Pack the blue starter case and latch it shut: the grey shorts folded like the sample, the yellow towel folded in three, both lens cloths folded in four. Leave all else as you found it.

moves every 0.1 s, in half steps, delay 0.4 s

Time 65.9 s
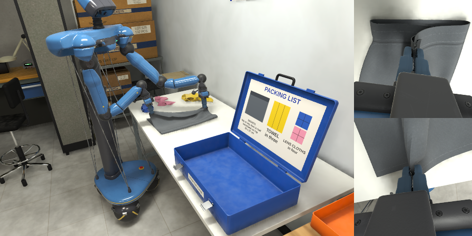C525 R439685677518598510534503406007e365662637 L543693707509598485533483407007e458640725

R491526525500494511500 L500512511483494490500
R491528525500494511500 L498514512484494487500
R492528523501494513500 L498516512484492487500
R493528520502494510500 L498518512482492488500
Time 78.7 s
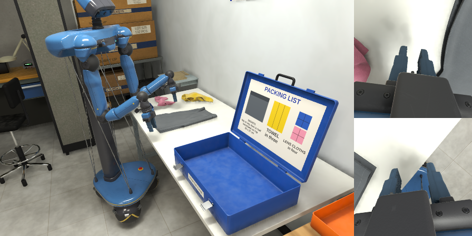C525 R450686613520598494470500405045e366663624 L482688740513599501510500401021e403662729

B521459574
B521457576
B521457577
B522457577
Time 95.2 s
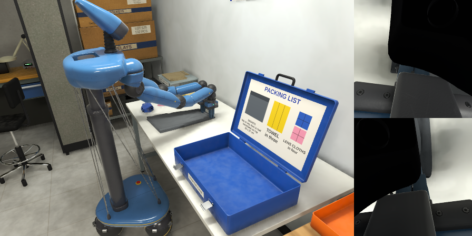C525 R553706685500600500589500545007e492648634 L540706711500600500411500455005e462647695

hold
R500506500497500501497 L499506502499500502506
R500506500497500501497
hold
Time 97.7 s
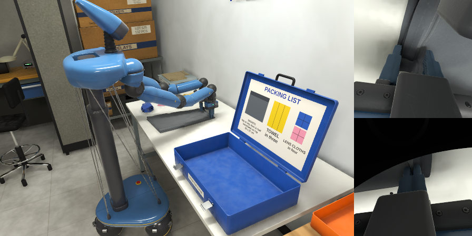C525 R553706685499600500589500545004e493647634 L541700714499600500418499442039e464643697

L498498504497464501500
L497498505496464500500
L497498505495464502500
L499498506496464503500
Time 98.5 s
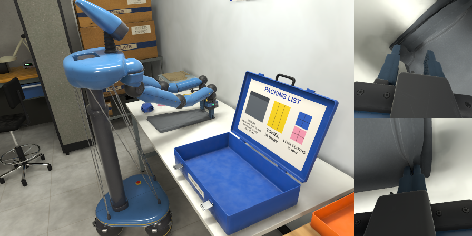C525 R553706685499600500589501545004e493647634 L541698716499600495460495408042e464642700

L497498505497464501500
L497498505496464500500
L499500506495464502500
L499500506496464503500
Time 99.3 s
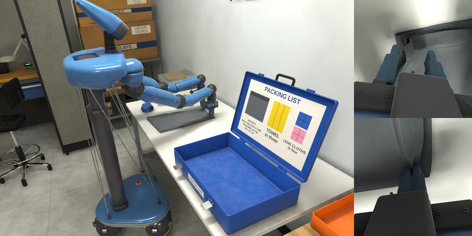C525 R554706685499600500589501545004e493647634 L540697718503599489516489402045e462644702

L498500504497480501500
L499500502498488499500
hold
hold
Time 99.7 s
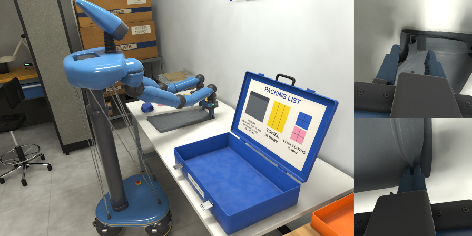C525 R553706685499600500589501545004e493647634 L539697719505599488538488408045e460646703

L502500501
hold
hold
L502502501
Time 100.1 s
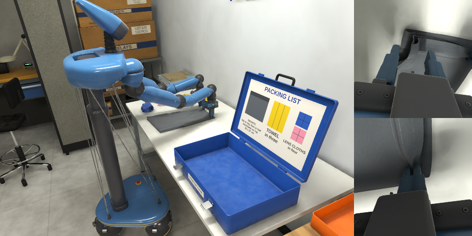C525 R553706685499600500589501545004e493647634 L539697720506599488545486412045e459648703

L502506501500500500503
L503510499
L503516499502500501505
L503520499
L503522499
L502522501
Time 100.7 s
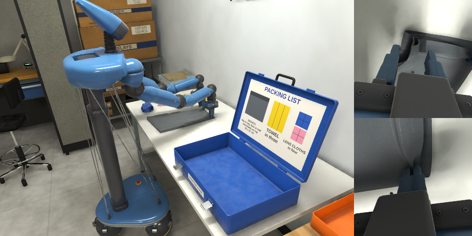C525 R553706685499600500589501545004e493647634 L539699720506599488545486412045e460647703

L502520501
L500520500502500501500
L500518500
L500514500
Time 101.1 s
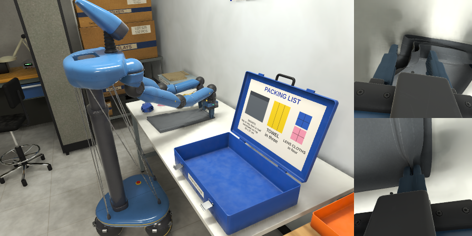C525 R553706685499600500589501545004e493647634 L539703720505599489545487412050e460647703

L502506501
L500504500
L500504500500500500496
hold
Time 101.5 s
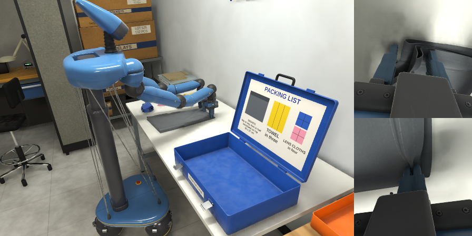C525 R553706685499600500589501545004e493647634 L539707720505599489545488411050e460647703

hold
hold
hold
hold
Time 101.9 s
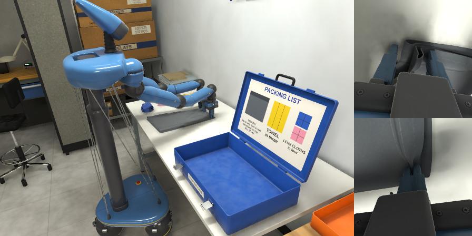C525 R553706685499600500589500545004e493647634 L539707720505599489545488411050e460647703

L500504500500500500496
L501504498498500499500
L502504496496500500496
L503504495
L503504493496500498496
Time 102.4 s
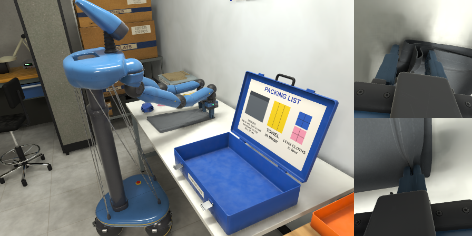C525 R553706685499600500589500545004e493647634 L540707720506599489545488411042e460647703

L504504491
R500506500500500500500 L503504493495500497496
L503504493493500497500
L503504495493500497496
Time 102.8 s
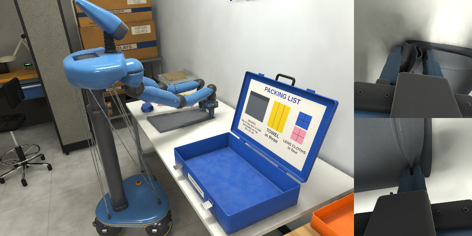C525 R553706685500600500589500545004e493647634 L540707719506599487545486412039e460646703

L503506493493502497500
L504504491491502496496
L507506490489500495500
L506506492488500497496
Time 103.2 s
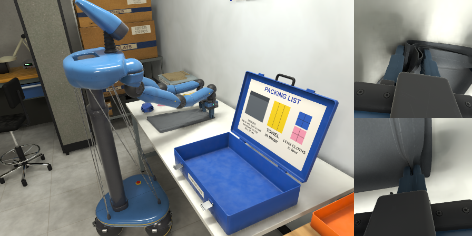C525 R553706685500600500589500545004e493647634 L540707718509598483545481412027e459647704

L506506492489500495500
L504506491491500496496
L504506491
L505506494498502499496
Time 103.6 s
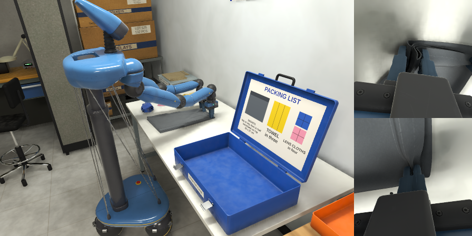C525 R553706685500600500589500545004e493647634 L541706717512597477544474414020e459647705

hold
L502504496498500499497
hold
L502504501499500502497
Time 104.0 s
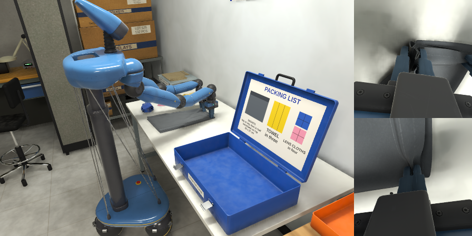C525 R553706685500600500589500545004e493647634 L541706716514595473543470415013e458648706

hold
hold
hold
L500504500500500500497
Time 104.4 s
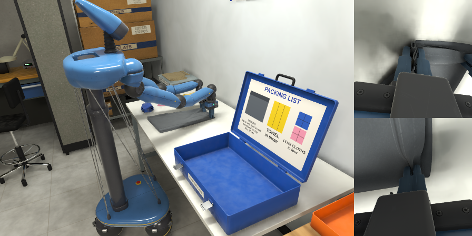C525 R553706685500600500589500545004e493647634 L542706716514595472543469415011e458649706

hold
hold
hold
R497500496 L500500500503500499500
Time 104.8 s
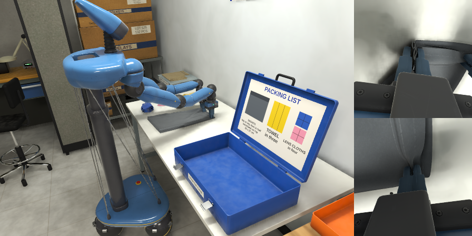C525 R553706685500600500589500545004e493647634 L542706716513595472543469415008e459648706

R495494496501500498500 L498494499505498498500
R493482497501500494500 L495482496505498498500
R487468494502500492500 L492470494509498495500
R482460491504500491500 L487458494512496493500
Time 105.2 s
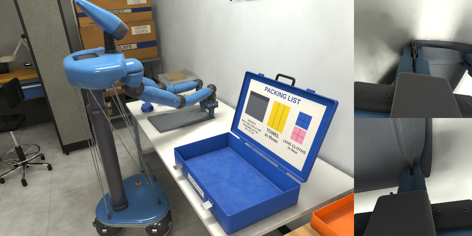C525 R553706685500600500589500545004e493647634 L542706716514595472543469415008e458648706

R479456488506500487500 L484452492513496491500
R479456488506500483500 L482452491514496489500
R478458490507500481500 L480454490514496485500
R478460490509500482500 L478456490514496485500
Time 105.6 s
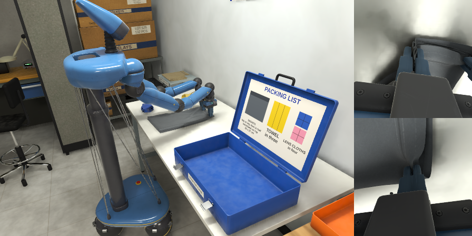C525 R551701684504600502589495545003e489653632 L540701715517596478543472414008e456653703

R478460490509500482500 L476458491514494485500
R477460489510500480500 L477458489515494483500
R475462488510500480500 L475458488515496483500
R475462488510500480500 L473460487515496483500
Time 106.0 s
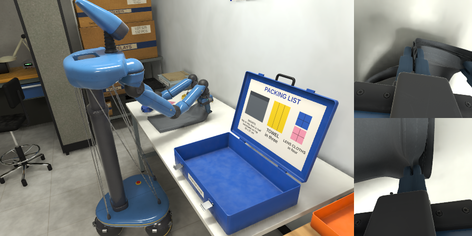C525 R546690681519598509587479544003e481665627 L536690712529595490543478413008e448664698

R474462485510500480500 L471462486515496483500
R472464484510500478500 L471462486515496483500
R471466486510500480500 L471462486513496482500
R473470487509500482500 L471468486512496484500
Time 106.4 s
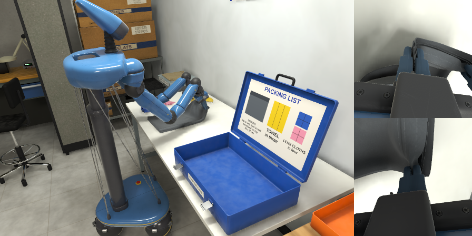C525 R541681679534593517583462542003e474672623 L530680710542591502544482412008e441672693

R477476489508500484500 L475474488511498487500
R484484492505500489500 L482482491509498491500
R491490496503502493500 L489490495504498495500
R496496498 L496494498501500498500
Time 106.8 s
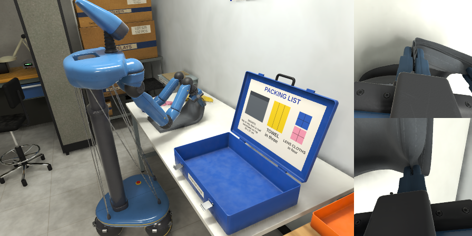C525 R535674675547585524576447539003e466678619 L524672706554583513545485412008e434677689

L500498500
hold
hold
hold
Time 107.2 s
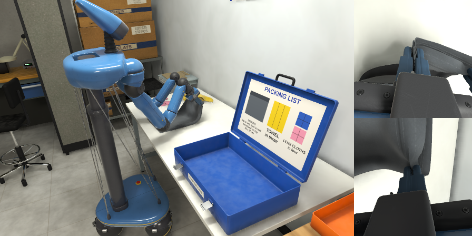C525 R532671674552581526573441536003e463680617 L521669705557580516545486412008e432679687

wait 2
B495500500
B484500500
B471500500
B460500500
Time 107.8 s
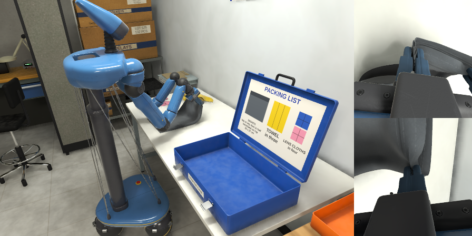C525 R532671674552581526573442536003e463680617 L521670705557580516544486412008e432679687

B451501500
B443501500
B439500500
B438500501
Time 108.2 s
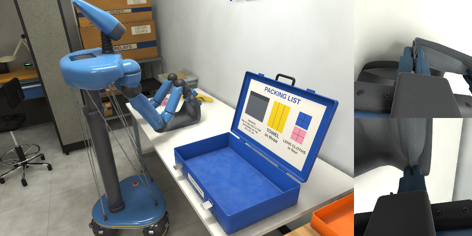C525 R523672669552581526573442536003e453680612 L512670700557581516545486412008e421679682

B440500500
B443500500
B450500500
B459501500
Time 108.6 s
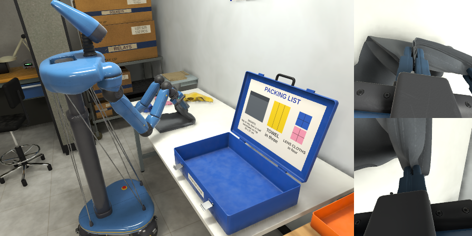C525 R501671659552581526573442536003e435680603 L490670690557580516545486412008e404679673

B470501500
B482500500
hold
hold
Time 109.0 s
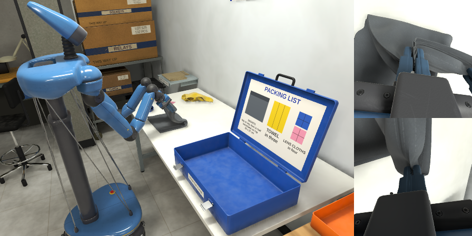C525 R477671647553581526572441536003e409680591 L466669678558580517544486412008e377679661

hold
hold
hold
hold
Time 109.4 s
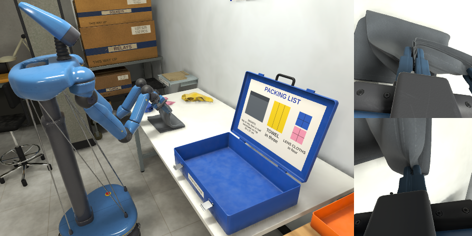C525 R473671646553581526572441536003e405680588 L462669677558580516544486412008e373679658

hold
hold
hold
hold
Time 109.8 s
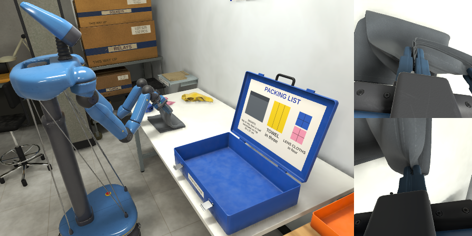C525 R474671646552581526573441536003e405680589 L463669677557580516545486412008e373679659

hold
R495498497501500498500 L495498497501500498500
R493500497503500495500 L491500496503500495500
R487502494504500491500 L486500493504498491500
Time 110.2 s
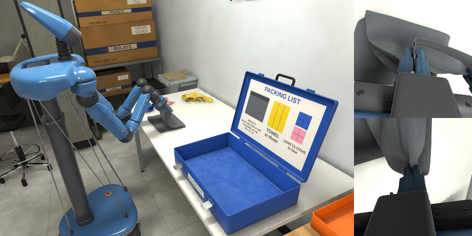C525 R474672646552581526573442536003e405680589 L463670677557580516545486412008e373679659

R481504489506500487500 L480500490506498487500
R476508486508500484500 L475506488508498484500
R474510485509500482500 L471508486509496482500
R476512486510500480500 L471510486509496482500
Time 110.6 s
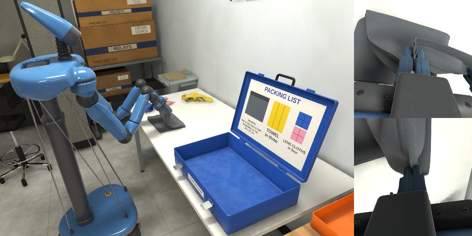C525 R473672645554579527571439536003e404681588 L462670676559579517544486411008e372680658

R477516487510500480500 L475514488509498482500
R477518487509500482500 L475516488510498483500
R477520489509500482500 L475518488510496483500
R477524489509500482500 L475522488510498485500
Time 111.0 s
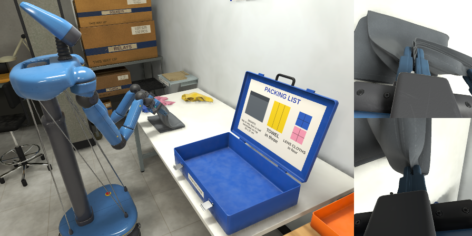C525 R467674642565569533562428531003e392688577 L455672673569568524545486412008e357687654

R477528489508500484500 L477528489510498485500
R478532490508500484500 L477532489511498486500
R481536489508500484500 L478534490511498486500
R483538490508500484500 L480536490510496485500
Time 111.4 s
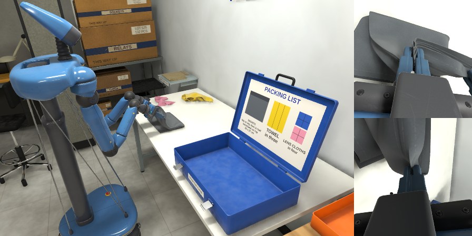C525 R463678640572559536552419526003e384691568 L451675671576558529545487411008e345690652

R484538492508500484500 L480536490510498485500
R486538493507500486500 L484536492509498486500
R486538493507500486500 L486536493508498488500
R489536495506500487500 L487534494507500490500
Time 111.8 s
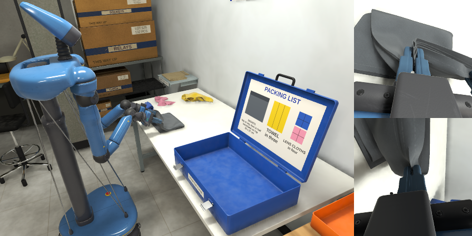C525 R458686637580545540541411520003e372692552 L445684668582545536545489411008e326692651

R491530496504500491500 L489530495507500490500
R495522497503500493500 L493522497505498494500
R496512498 L496514498504500497500
R498506499 L500506500501500498500
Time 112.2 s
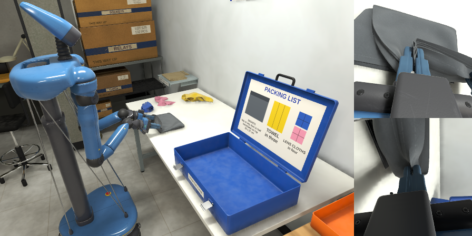C525 R455694636584536542532407516003e368692544 L442691666585536539545490411008e317692652

hold
hold
hold
R498500499501500498500 L496502498
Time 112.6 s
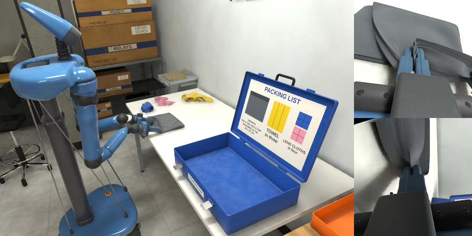C525 R454698635585531543528405514003e367691541 L441695666586531540544491411007e313691653

R495502497 L493506497
R489506495 L489512495501500498500
R486506493501500498510 L486516493501500498505
R485504490501500498507 L482512491501498498500
R486502489503500499517 L481508493501498498513
